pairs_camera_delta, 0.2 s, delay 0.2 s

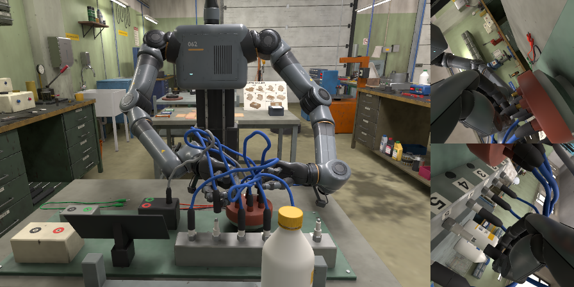R 4 122 644, -17 34 -93, 99 4 -17, 10, tips 17 34 123, 25 61 125, 6 59 124, -14 43 56. L 135 117 815, -79 24 -56, 61 33 -72, 6, tips 16 -36 123, 25 -60 125, 6 -58 125, -14 -43 57. Base. Camera 473, -1 -96 -28

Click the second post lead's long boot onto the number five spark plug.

R: position x=+0 y=+0 z=+0 rotation rx=+0.1 ry=+0.0 rz=+0.0 grip=-10 thumb thumb_x=+4 thumb_y=+34 thumb_z=-16 index index_x=-2 index_y=-20 index_z=-8 middle middle_x=+0 middle_y=-17 middle_z=-8 ring ring_x=+0 ring_y=+0 ring_z=+0 | L: position x=+0 y=+6 z=+2 rotation rx=+0.4 ry=+0.2 rz=-0.6 grip=-6 thumb thumb_x=+6 thumb_y=-35 thumb_z=-17 index index_x=-2 index_y=+21 index_z=-8 middle middle_x=+0 middle_y=+17 middle_z=-9 ring ring_x=+0 ring_y=+0 ring_z=+0 | base forward=+0 left=+0 turn_left=+0.0
